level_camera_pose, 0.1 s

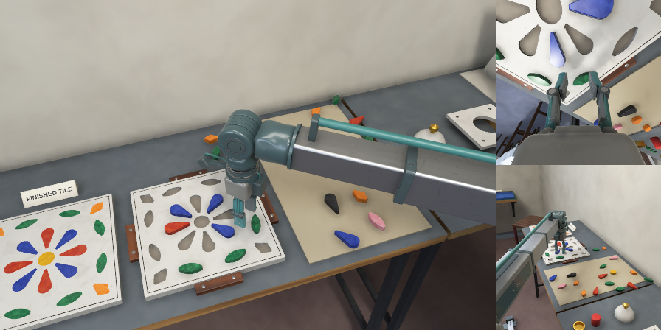R -33 721 583, -1 100 0, 46 0 89, 38. Base. Camera 780, -3 70 71, 100 4 0
R492680396499600500546500589038 B500500500

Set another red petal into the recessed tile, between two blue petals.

R508680403500600500544500590038
